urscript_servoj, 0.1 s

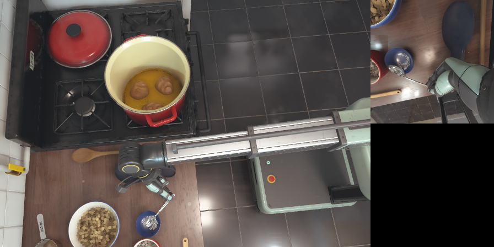R joints -1 87 212 212 20 -108 55, 782 127 62, -61 68 -41, 21 -36 -91, 0, tips 14 40 124, 24 50 126, 5 52 125, -11 43 56. Torso joints 700. Camera 739 177 1059, -4 -29 -96, -100 10 1
servoj([-0.0238, 1.5123, 0.212, 0.212, 0.3568, -1.8770, 0.9550])
rq_move(255)
set_thumb([0.014, 0.040, 0.124])
set_index([0.024, 0.050, 0.126])
set_middle([0.005, 0.052, 0.125])
set_ring([-0.011, 0.043, 0.056])
set_torso([0.700])

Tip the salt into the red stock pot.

servoj([-0.0232, 1.5128, 0.211, 0.211, 0.3568, -1.8751, 0.9529])
set_thumb([0.017, 0.057, 0.117])
set_index([0.021, 0.040, 0.122])
set_middle([0.005, 0.043, 0.120])
set_ring([-0.010, 0.042, 0.056])
